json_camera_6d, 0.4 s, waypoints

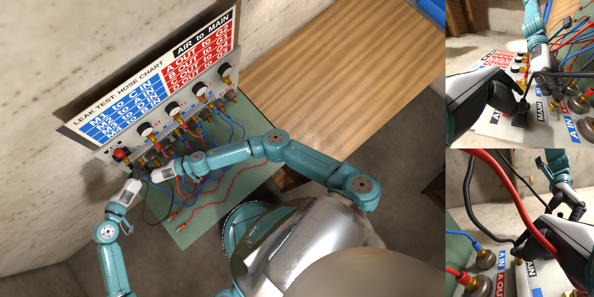R -286 86 1076, -69 -14 71, -69 44 -58, 0, tips 16 35 125, 16 55 126, 6 44 74. L -313 84 979, -19 -54 82, -68 68 29, 11, tips 15 -28 124, 15 -65 125, 7 -44 71. Base. Camera 2104, 0 -25 -97
{"right": {"position": [-0.286, 0.086, 1.076], "rotation": [0.231, 0.889, 0.395, -0.688, 0.436, -0.580], "gripper": 0.000, "thumb": [0.016, 0.035, 0.125], "index": [0.016, 0.055, 0.126], "middle": [0.006, 0.044, 0.074]}, "left": {"position": [-0.313, 0.084, 0.979], "rotation": [0.711, 0.496, 0.498, -0.676, 0.677, 0.291], "gripper": 0.011, "thumb": [0.015, -0.028, 0.124], "index": [0.015, -0.065, 0.125], "middle": [0.007, -0.044, 0.071]}, "base": [0.000, 0.000, 0.000]}

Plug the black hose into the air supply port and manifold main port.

{"right": {"position": [-0.295, 0.070, 1.084], "rotation": [0.231, 0.889, 0.395, -0.688, 0.436, -0.580], "gripper": 0.000, "thumb": [0.020, 0.071, 0.107], "index": [0.023, 0.020, 0.105], "middle": [0.007, 0.044, 0.069]}, "left": {"position": [-0.313, 0.084, 0.979], "rotation": [0.711, 0.496, 0.498, -0.676, 0.677, 0.291], "gripper": 0.011, "thumb": [0.015, -0.029, 0.124], "index": [0.015, -0.066, 0.126], "middle": [0.006, -0.044, 0.074]}, "base": [0.000, 0.000, 0.001]}
